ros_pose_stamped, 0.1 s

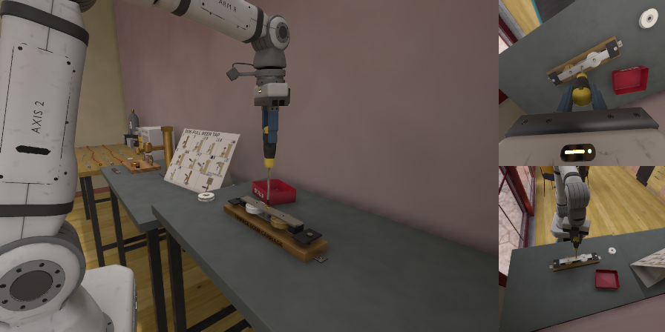R 503 128 1095, 2 0 -100, 15 99 0, 30. Camera 220 -402 1170, 39 89 -24, 92 -40 0
pose: {position: {x: 0.5030, y: 0.1280, z: 1.0951}, orientation: {x: 0.074, y: 0.997, z: 0.000, w: 0.009}}
gripper: {position: 0.0304}

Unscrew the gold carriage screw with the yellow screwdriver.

pose: {position: {x: 0.5033, y: 0.1281, z: 1.0960}, orientation: {x: 0.327, y: 0.945, z: -0.003, w: 0.009}}
gripper: {position: 0.0210}
